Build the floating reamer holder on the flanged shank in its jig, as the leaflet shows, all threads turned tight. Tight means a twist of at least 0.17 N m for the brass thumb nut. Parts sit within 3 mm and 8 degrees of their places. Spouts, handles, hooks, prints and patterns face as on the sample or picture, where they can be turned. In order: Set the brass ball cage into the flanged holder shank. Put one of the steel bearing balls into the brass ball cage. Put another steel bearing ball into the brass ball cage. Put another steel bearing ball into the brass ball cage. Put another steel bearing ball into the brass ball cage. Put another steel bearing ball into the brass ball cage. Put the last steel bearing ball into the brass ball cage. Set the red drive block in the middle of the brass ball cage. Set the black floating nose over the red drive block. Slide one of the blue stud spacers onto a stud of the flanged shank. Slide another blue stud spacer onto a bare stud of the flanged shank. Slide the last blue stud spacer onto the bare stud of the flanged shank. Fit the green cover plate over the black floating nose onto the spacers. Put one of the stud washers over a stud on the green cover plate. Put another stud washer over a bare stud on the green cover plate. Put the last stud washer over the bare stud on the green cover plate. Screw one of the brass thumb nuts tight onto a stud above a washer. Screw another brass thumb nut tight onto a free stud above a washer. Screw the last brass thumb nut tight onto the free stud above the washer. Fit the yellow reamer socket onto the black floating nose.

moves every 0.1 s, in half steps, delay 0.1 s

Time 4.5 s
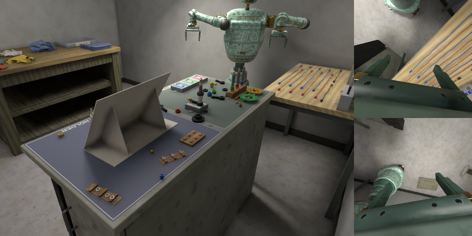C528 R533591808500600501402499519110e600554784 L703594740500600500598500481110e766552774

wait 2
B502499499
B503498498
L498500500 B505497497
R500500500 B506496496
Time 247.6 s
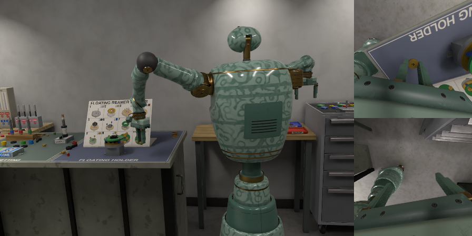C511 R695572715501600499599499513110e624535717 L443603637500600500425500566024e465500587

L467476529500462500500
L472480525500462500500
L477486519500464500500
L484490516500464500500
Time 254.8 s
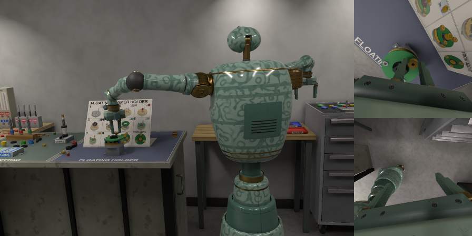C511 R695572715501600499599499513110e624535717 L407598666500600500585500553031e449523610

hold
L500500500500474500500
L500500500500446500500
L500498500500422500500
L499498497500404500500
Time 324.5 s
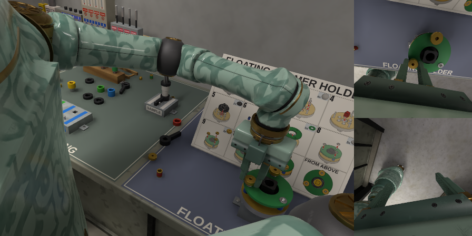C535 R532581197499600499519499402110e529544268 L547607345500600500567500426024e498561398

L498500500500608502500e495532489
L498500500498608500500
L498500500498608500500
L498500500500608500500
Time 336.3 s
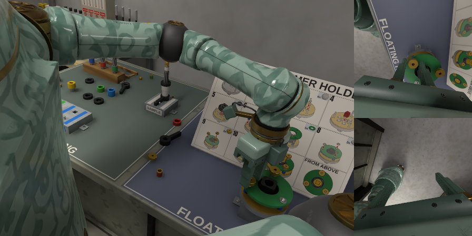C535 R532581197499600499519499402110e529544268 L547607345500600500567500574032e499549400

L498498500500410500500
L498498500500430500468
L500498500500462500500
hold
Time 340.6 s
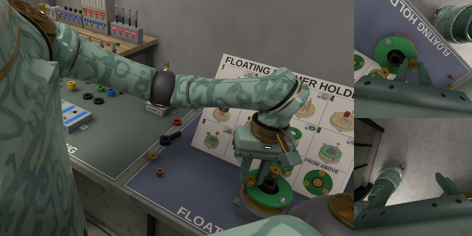C535 R532581197499600499519499402110e529544268 L547607346500600500400500507033e495577390

L498488500
L496476501500498500503
L487470508500492500500
L475470517500484500500
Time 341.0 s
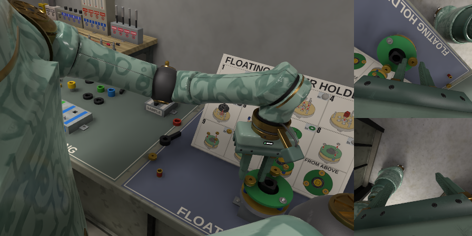C535 R532581197499600499519499402110e529544268 L546603346500600500400500504031e496573392

L462486527500474500500
L451506534500466502500
L446516537500464502500
L446514537500464500500
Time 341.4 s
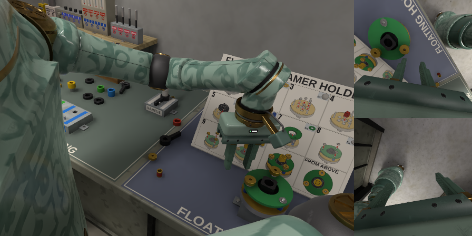C535 R532581197499600499519500402110e529544268 L537603353500600500402500482034e490571404

L446514537500462500500
L447516535500462502500
L447516535500464502500
L446514537500464502500
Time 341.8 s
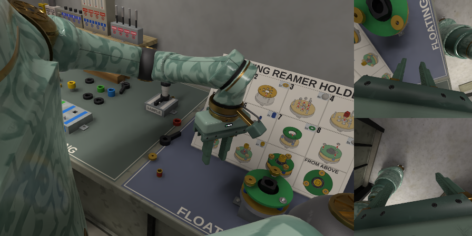C535 R532581197499600499519500402110e529544268 L525606361500600500411500455034e480571415

L446516537500462502500e450504539
L448516537500464500500
L448514537500464500500
L446514537502464500500
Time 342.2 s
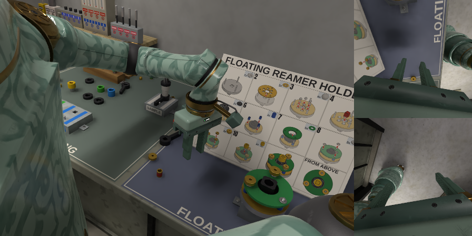C535 R532581197499600499519500402110e529544268 L514610369501600499427500432034e468571424

L447514535502464502500
L447514535500464502500
L448516537500464500500
L448516537500464500500
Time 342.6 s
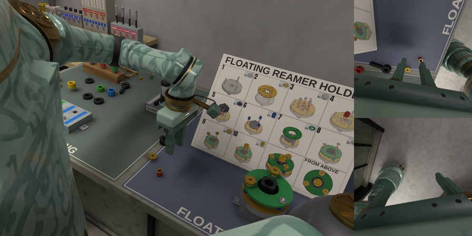C535 R532581197499600499519500402110e529544268 L502613377500600500448500414034e455568431

L446514537500464500500
L449516535500464500500
L455528530500468502500
L464540525502476502500
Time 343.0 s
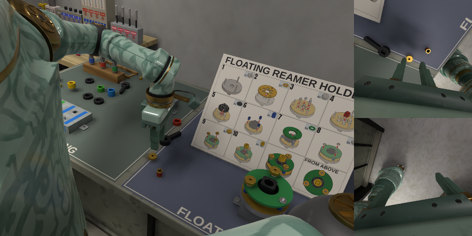C535 R532581197499600499519500402110e529544268 L492618385500600499473500404034e440563436

L480540513502488500500
L494532503500496500500
L498516500
hold
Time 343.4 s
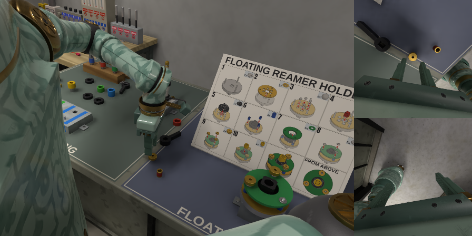C535 R532581197499600499519499402110e529544268 L489625386500600500478500402034e437564436

hold
L504508501
L508518499
L506524499
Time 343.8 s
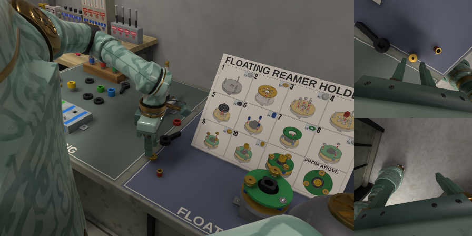C535 R532581197499600499519499402110e529544268 L490626386500600500478500402034e437565436

L504526501
L502522500
L500514500
L500506500
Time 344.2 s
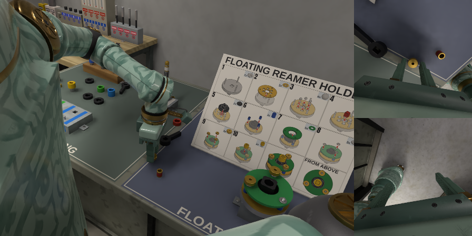C535 R532581197499600499519499402110e529544268 L491631386500600500478500402034e438567435

hold
hold
L498500500500500500466
hold
hold
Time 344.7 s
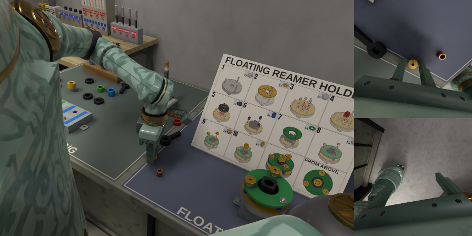C535 R532581197499600499519499402110e529544268 L491632386500600500478500402024e438567435

hold
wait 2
L500486500
L500472500
L500456498
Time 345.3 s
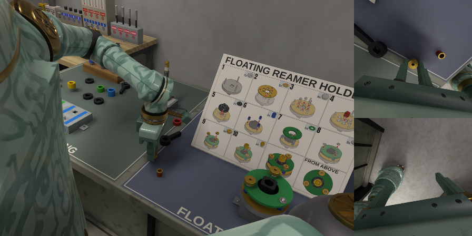C535 R532581197499600499519499402110e529544268 L491629387500600500478500402024e438566435

L500444498
L500452500
L500468500500498500500
L500484500500486500500
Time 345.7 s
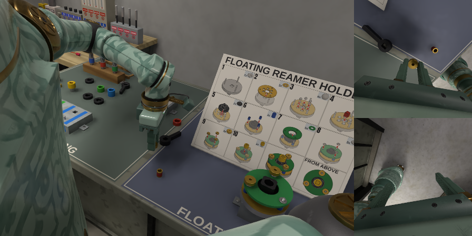C535 R532581197499600499519499402110e529544268 L491619386500600500479500402024e438562436

L500494500500470500500
L498498500500446500500
L498500500500424500500
L500500500500410500500
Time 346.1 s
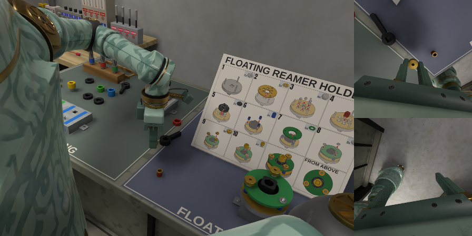C535 R532581197499600499519499402110e529544268 L491618386500600500518500402024e439561437

L500498500502404500500
L500498500502406500500
L498500500500416500500
L498500500500438500500
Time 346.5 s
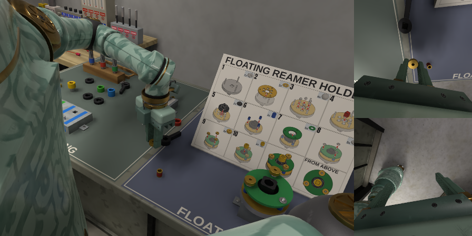C535 R532581197499600499519499402110e529544268 L491618386500600500576500435024e439560437

L502498498500460500500
L511494493500474500500
L522488485500480500500
L538482475500476500500
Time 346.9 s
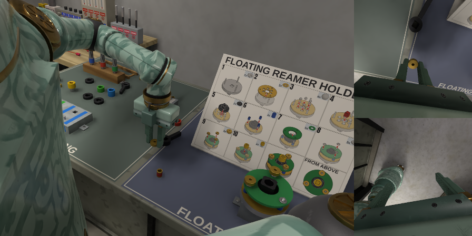C535 R532581197499600499519499402110e529544268 L493617385500600500589500455024e442562436

L551478467500468500500
L558476464500464500500
L558476462500464500500
L558478462500464498500
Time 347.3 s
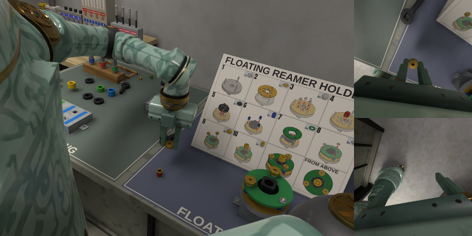C535 R532581197499600499519499402110e529544268 L505612377499600500598501479024e458565431

L558478464500462498500
L558478464500462500500
L558478462500464500500
L558478460500464498500
